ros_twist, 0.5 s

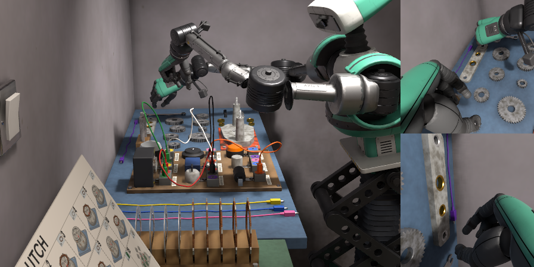R 681 -410 66, 34 -58 -74, 86 50 1, 7, tips 15 31 124, 15 63 125, 6 44 74, -10 40 66, -21 40 59. L 580 -123 203, -27 -26 -93, -71 70 1, 16, tips 15 -24 125, 15 -68 125, 6 -43 74, -10 -40 66, -21 -39 60. Base. Camera 511 1677 591, 1 -96 -29, -100 0 -2

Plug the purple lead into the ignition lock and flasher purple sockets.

right_twist: {linear: {x: 0.102, y: 0.007, z: 0.042}, angular: {x: 0.00, y: 0.00, z: 0.00}}
right_gripper: {position: 0.008}
right_thumb: {thumb_x: 0.000, thumb_y: 0.000, thumb_z: 0.000}
right_index: {index_x: 0.000, index_y: 0.000, index_z: 0.000}
right_middle: {middle_x: 0.000, middle_y: 0.000, middle_z: 0.000}
right_ring: {ring_x: 0.000, ring_y: 0.000, ring_z: 0.000}
right_little: {little_x: 0.000, little_y: 0.000, little_z: 0.000}
left_twist: {linear: {x: -0.003, y: 0.072, z: -0.066}, angular: {x: 0.00, y: 0.00, z: 0.00}}
left_gripper: {position: 0.016}
left_thumb: {thumb_x: 0.000, thumb_y: 0.000, thumb_z: 0.000}
left_index: {index_x: 0.000, index_y: 0.000, index_z: 0.000}
left_middle: {middle_x: 0.000, middle_y: 0.000, middle_z: 0.000}
left_ring: {ring_x: 0.000, ring_y: 0.000, ring_z: 0.000}
left_little: {little_x: 0.000, little_y: 0.000, little_z: 0.000}
cmd_vel: {linear: {x: 0.000, y: 0.000}, angular: {z: 0.000}}
